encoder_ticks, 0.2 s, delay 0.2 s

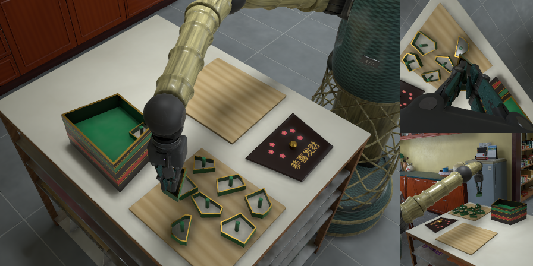R joints 112 19 57 49 -58 -87 -2, 996 -212 201, -1 -1 -100, 41 -91 0, 11. Torso joints 568. Base. Camera 1444 212 1049, -54 -40 -74, -60 80 0
3324,2267,2697,2605,1386,1063,2026,11,568,0,0,2048

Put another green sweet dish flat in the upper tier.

3342,2308,2659,2625,1407,1077,2345,0,568,0,0,2048
